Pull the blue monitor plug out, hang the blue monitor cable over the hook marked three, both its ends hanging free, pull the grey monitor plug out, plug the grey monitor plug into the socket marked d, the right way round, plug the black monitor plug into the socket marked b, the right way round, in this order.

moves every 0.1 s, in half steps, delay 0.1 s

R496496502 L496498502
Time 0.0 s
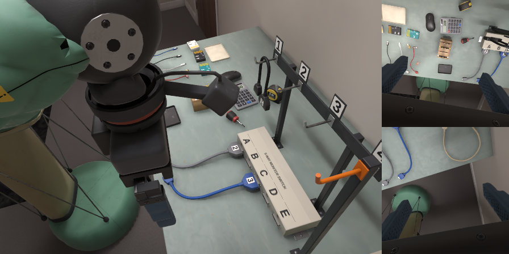C548 R480576293500600500517500401110e361531247 L523549467500600500517500401110e418512537

R496500502 L496502502
R496512502e514506508 L496512502e514526481
R496526502e514522508 L496526502e514542481
R497540500e514534508 L498540503e514554481
R497546500e514536505 L499546502e515556484
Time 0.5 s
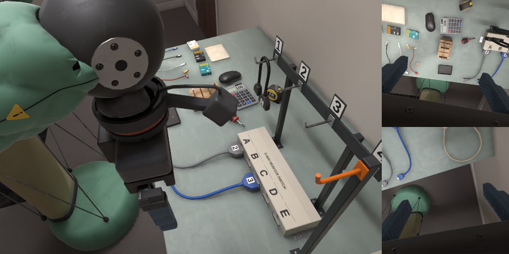C548 R480582293500600500517500401110e361537247 L523555467500600500517500401110e418518537

R496546502e514536505 L496548502e515556486
R494540501e514534505 L496542502e514552485
R494534501e512530507 L495536504e513548482
R494534501e514530508 L496534502e514550481
R496534502e514530508 L496534502e514550481
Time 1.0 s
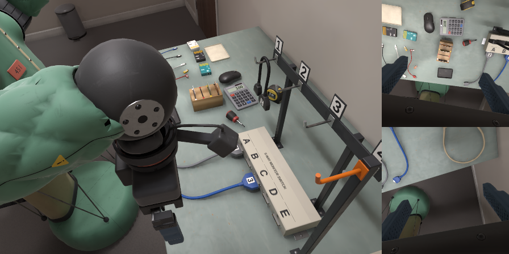C548 R479594293500600500517500401110e361549247 L523567467500600500517500401110e418530538

R496534502e514528508 L496534502e514548481
R496534502e514530508 L498536503e513550482
R497536500e514532508 L498538503e513550482
R497536500e514532508 L496538502e513552482
R496528502e513528510 L497528500e513548480
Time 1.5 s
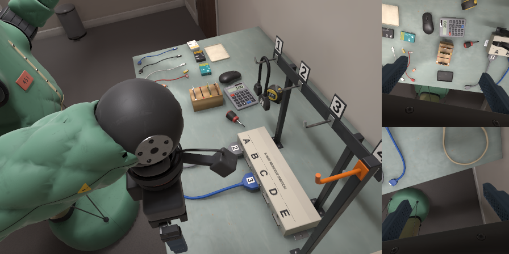C548 R480605293500600500517500401110e361559247 L523578467500600500517500401110e418540538

R496514502e513516510 L497514500e512536477
L496500502
hold
hold
R496498502
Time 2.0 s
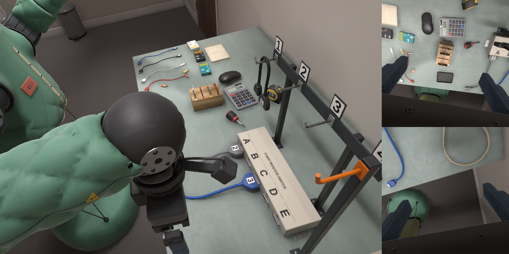C548 R480607293500600500517500401110e361562247 L523580467500600500517500401110e418543537

hold
R499502504
R504508511
R511518523
R519532534500498500500
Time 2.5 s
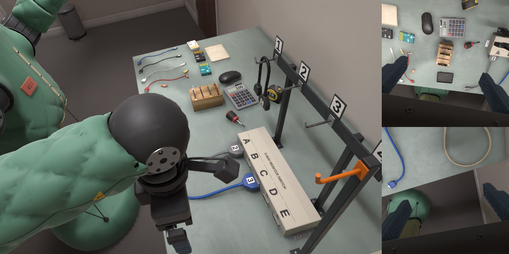C548 R481610296500600500517500401110e363561248 L523580467500600500517500401110e418544537

R528546546
R537558555
R540564560500498497500
R540566560500496497500
R541566563
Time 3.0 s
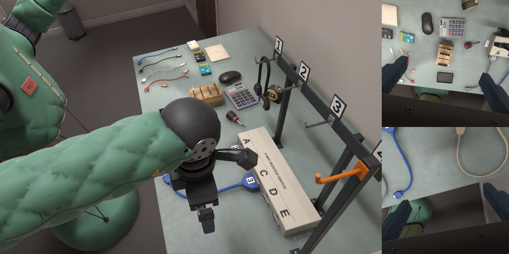C548 R492626310500600500519500402110e377554256 L524580467500600500517500401110e418544537

R541566563501498498500
R541566563501498498495
R542566561501498498500
R542564561501498498489
R541564563501498498500
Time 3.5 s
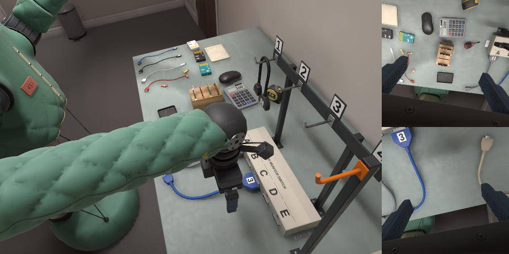C548 R504645326500600500521500402097e397550269 L523580467500600500517500401110e418543537

R542566564501498498491
R544566562500496497500
R542566561500496497492
R542564561
R537558557501498498494
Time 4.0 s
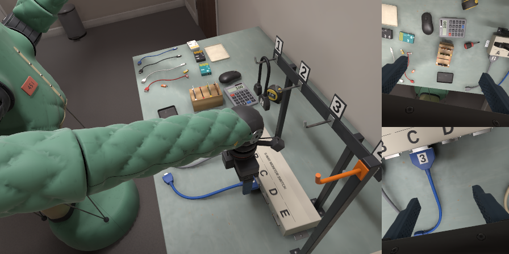C548 R516665343500600500523500403080e417552284 L523580467500600500517500401110e418543537

R533550549
R524538538
R515522526
R508510513
hold
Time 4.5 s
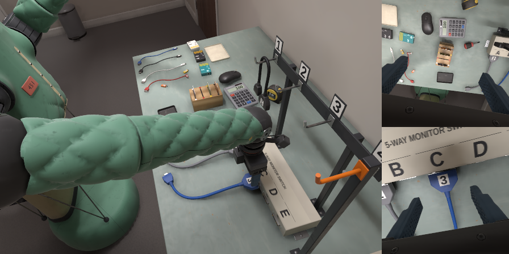C548 R522675352500600500524500403074e427556293 L523580467500600500517500401110e418543537

R499498502500500500497
hold
hold
hold
hold
R497494500
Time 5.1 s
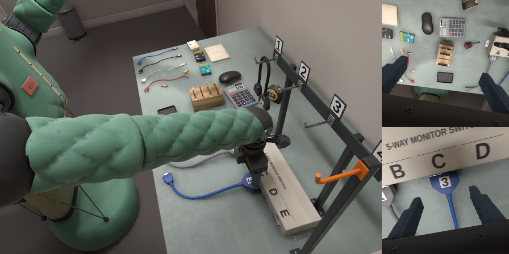C548 R522675352500600500524500403071e428556293 L523580467500600500517500401110e418543537

hold
R496494502
R496492502
R496492502
R497494500
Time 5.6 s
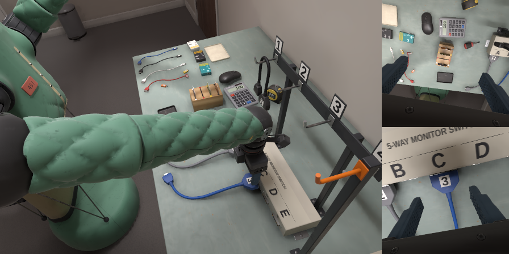C548 R522674352500600500524500403071e427556293 L523580467500600500517500401110e418543537

hold
R497496500
hold
R497506500
R497518500
R497538500
R500556500500500500495
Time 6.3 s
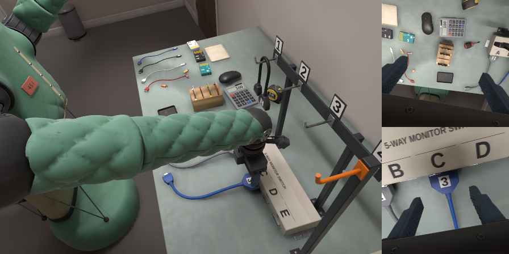C548 R522678352500600500524500403071e429558293 L523580467500600500517500401110e418543537

R500562500
R497556500498500499493
R496538502
R496522502
R497508500
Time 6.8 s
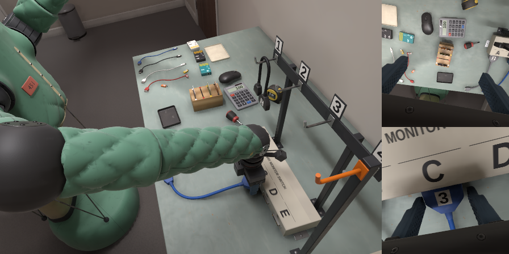C548 R522692352500600499524499403064e433564296 L523580467500600500517500401110e418543537

hold
R499496502500500500477
hold
hold
hold
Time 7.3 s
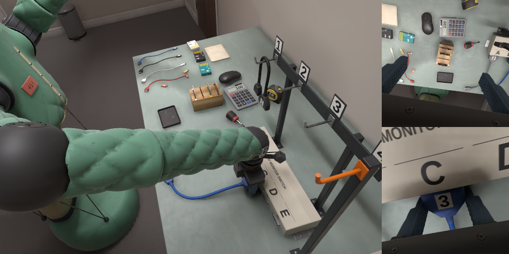C548 R522693352500600500524500403054e434564296 L523580467500600500517500401110e418543537

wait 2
R496496499
R493496500
R485496496
R476494495500498500500
R466484492498498499500
R462468491496496499500
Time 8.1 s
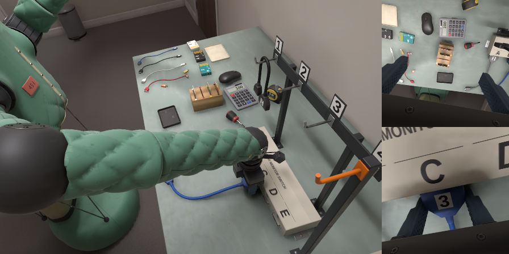C548 R520693351501600500525499403054e431562293 L524581467500600500517500401110e417543537

R475446494489490494500 L493494502
R486434495484484491500e495458521
R497428498481480488500
R501428496477478488500e494468515
R501426496475476487500e492482504
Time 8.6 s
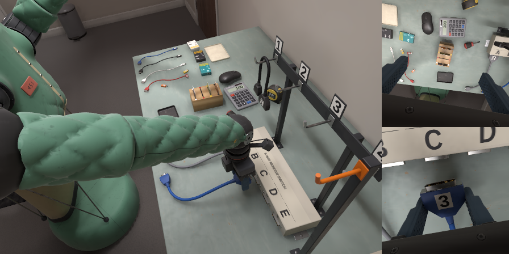C548 R516678349510599488537485408054e424550294 L523580467500600500517500401110e418543537

R502430494476476485500e492480507
R502432497475474484500e494490501
R502438501475474484500e499496502
R503450502476476485500e504496508
R504460505476476485500e508508503
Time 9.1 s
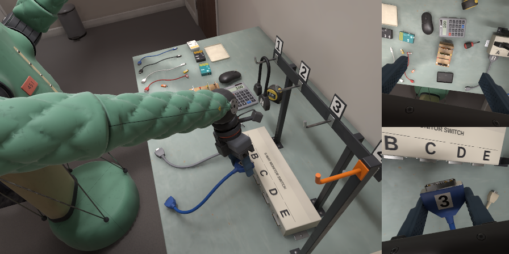C548 R517661348529591471553459426054e419544291 L523580467500600500517500401110e418543537

R504464508475474484500e510506507
R504466508475474484500e509496514
R503464510475476484500e510508503
R501464508476476485500e510516497
R502466507476476485500e508502509
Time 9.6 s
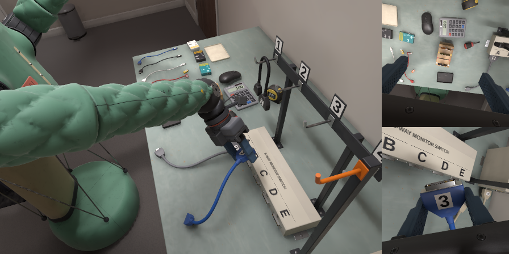C548 R519652350550577461560436451054e417545289 L523580467500600500517500401110e418543537

R503464510475474484500e509488522
R503464512475474484500e509496512
R503462512475474484500e509520492
R503464510475476484500e507520490
R503464510475476484500
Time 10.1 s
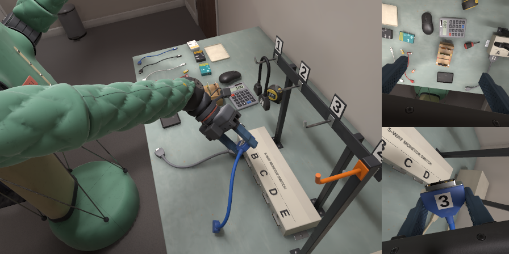C548 R520643353570559460557420482054e415544288 L523580467500600500517500401110e418543537

R502466511476476485500
R502464514475474484500
R503468512475474484500
R506472512475474484500
R508478509476476485500
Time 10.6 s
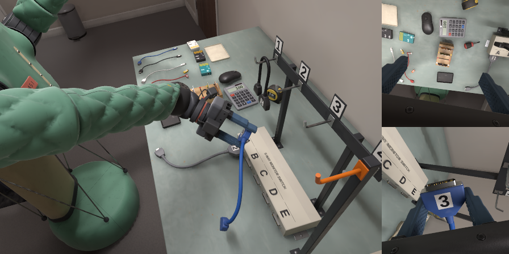C548 R522635355586539467545412514054e413541288 L523580467500600500517500401110e418543537

R510482507476474485500
R510484507475474484500
R508482509475474484500
R508482509475474484500
R508482509475474484500
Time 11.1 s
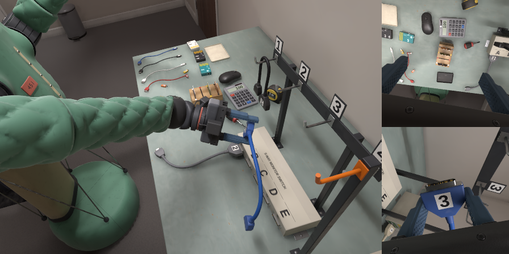C548 R525631357597520483525413543054e412541287 L523580467500600500517500401110e418543537

R508482509475476484500
R508482509478476483500
R507482510478474483500
R506484509475474484500
R506484509476476485500
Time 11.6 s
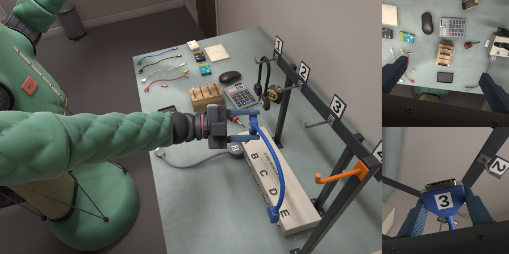C548 R528628359600503504500423564054e410543283 L523580467500600500517500401110e418543537

R504486511478478486500
R504488508483482490500
R501490506489488492500
hold
hold
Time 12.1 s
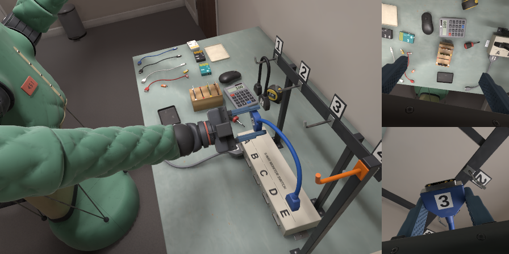C548 R529625361598495520481435573054e408544281 L523580467500600500517500401110e418543537

hold
hold
hold
R498496503
hold
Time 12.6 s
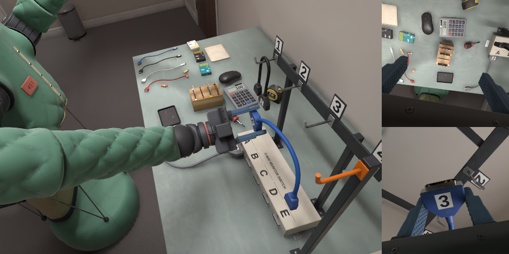C548 R529626361598495520481435573054e409544281 L523580467500600500517500401110e418543537

R499496502
hold
hold
hold
hold
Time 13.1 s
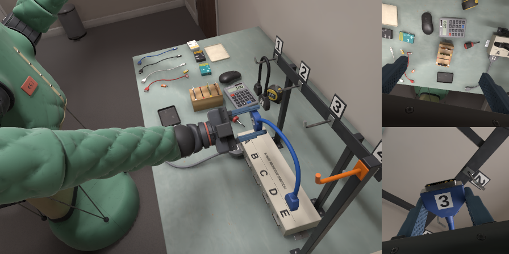C548 R530626361598495520481435573054e409544281 L523580467500600500517500401110e418543537

hold
hold
hold
hold
hold
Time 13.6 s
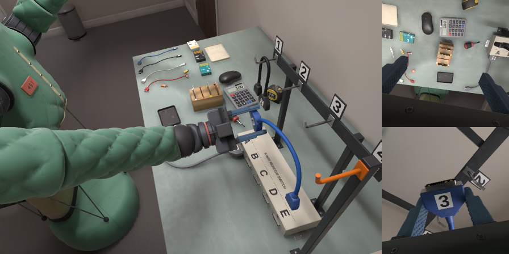C548 R530626361598495520481435573054e409544281 L523580467500600500517500401110e418543537

hold
R499496502494500498500
R503494502490500497500
R508492503482500497500e519504514
R512492504476500495500e518512509
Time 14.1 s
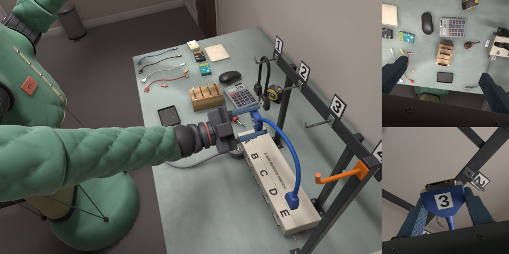C548 R530625362598495521480439577054e409543283 L523580467500600500517500401110e418543537

R516492502470500493500e523504519
R519492502466500492500e525502523
R522492507469500495500e527510517
R530494510474500495500e530524510
R539494511481500496500e536532509
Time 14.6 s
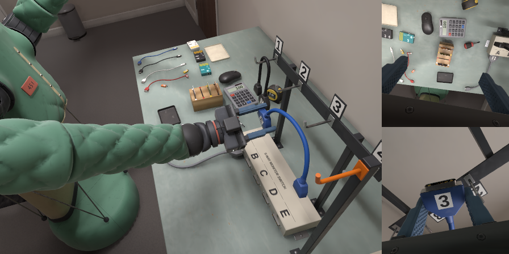C548 R536624362597495522478463590054e412545285 L523580467500600500517500401110e418543537

R546496512488500496500e543528522
R548498513498500499500e546520532
R546500515506500502500
R536502512513500502500
R524502511522500504500
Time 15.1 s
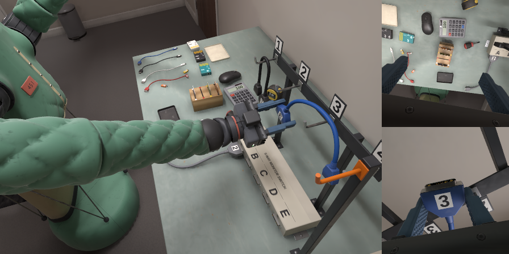C548 R550625366597495522478466591054e420549289 L523580467500600500517500401110e418543537

R512504507529498504500
R504506505534498505500
R498504506535498506500
R497502508535498506500e516526502
R495502506531498505500e517520508
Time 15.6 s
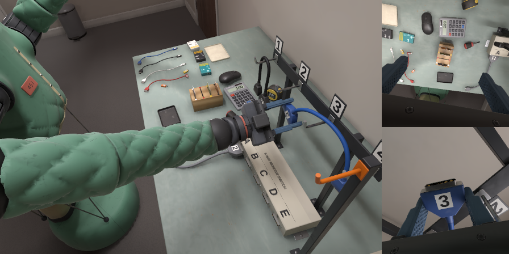C548 R553628367598494521480439577054e421558284 L523580467500600500517500401110e418543537

R497500508524498505500
R498498503518498503500
R496498502512498501500
R497498500504500501500
hold
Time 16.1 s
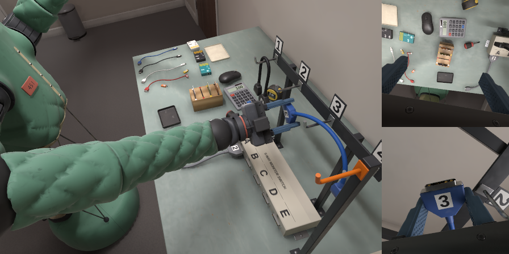C548 R552629368597494522481426564054e421562283 L523580467500600500517500401110e418543537

hold
hold
hold
hold
hold
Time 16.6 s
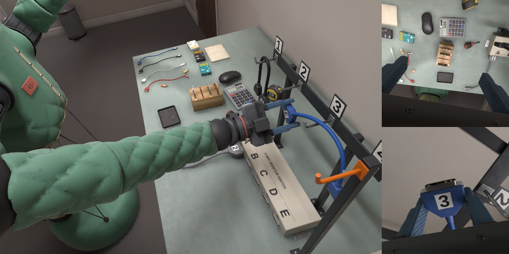C548 R553629368597494522481426564054e421561283 L523580467500600500517500401110e418543537

hold
hold
hold
hold
hold
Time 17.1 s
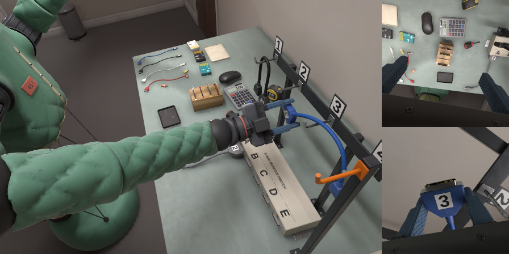C548 R553629368597494522481426564054e421561283 L523580467500600500517500401110e418543537

hold
hold
hold
hold
hold
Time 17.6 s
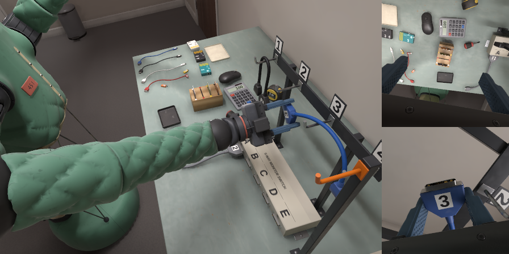C548 R553629368597494522481426564054e421561283 L523580467500600500517500401110e418543537

hold
hold
R496496502500500500510
hold
R497496500500500500506
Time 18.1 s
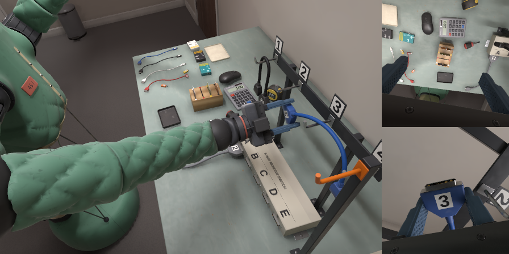C548 R552629368597494522481426564063e421561283 L523580467500600500517500401110e418543537

hold
R496496502500500500507
hold
hold
R499494502
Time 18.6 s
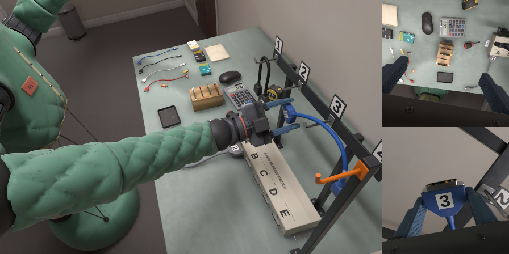C548 R552629368597494522481425564067e421561283 L523580467500600500517500401110e418543537

R499494502500500500510
hold
hold
hold
R488498499
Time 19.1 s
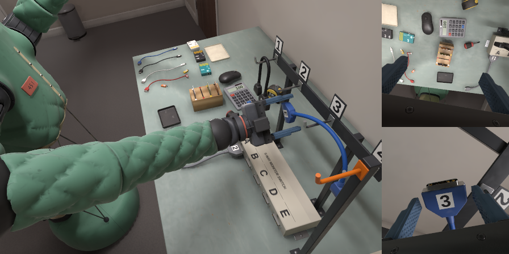C548 R552629368597494522481425564078e421561283 L523580467500600500517500401110e418543537

R477498498
R462498494
R452498491
R446502492503504502500
R448506493506508505500
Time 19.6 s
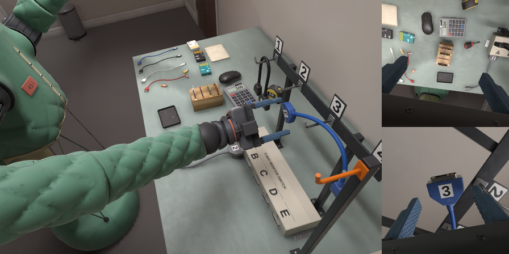C548 R542630366598495520483425563078e416562277 L523580467500600500517500401110e418543537

R460512497511512508500
R473516500516518512500
R484518505519522514500
R490520507521524515500
R490522507522524517500
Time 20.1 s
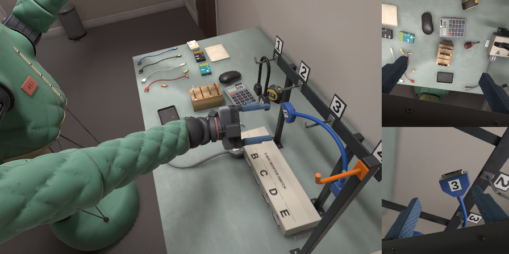C548 R536635366600504503502415552078e418562279 L523580467500600500517500401110e418544537

R488522506522524517500
R488520506522524517500
R490522507522524517500
R488522509522524517500
R488522509522524517500
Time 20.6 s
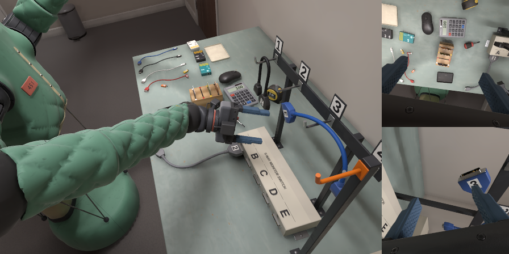C548 R533642367596522484526408529078e424562285 L523580467500600500517500401110e418543537

R487524508521524518500
R487522508521524518500
R488520509522524517500
R487522510522524517500
R484524511522524517500
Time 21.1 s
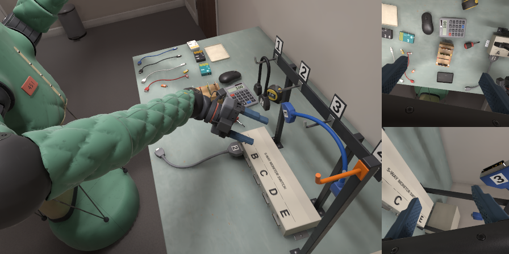C548 R530650369586542470545411502078e429563290 L523580467500600500517500401110e418543537

R486524509522524517500
R486522509522524517500
R486522512521524518500
R486522512521524518500
R486522512522524517500e522510524
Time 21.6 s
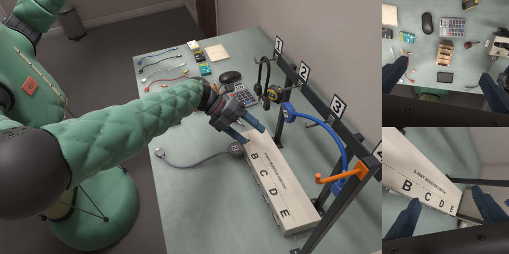C548 R527657372569562463556422472078e432565294 L523580467500600500517500401110e418543537

R483524512522524517500e522510524
R485520514522524517497
R483522512522524517497e518512519
R484522511522524517500e517494528
R485522514522524517500e518500526
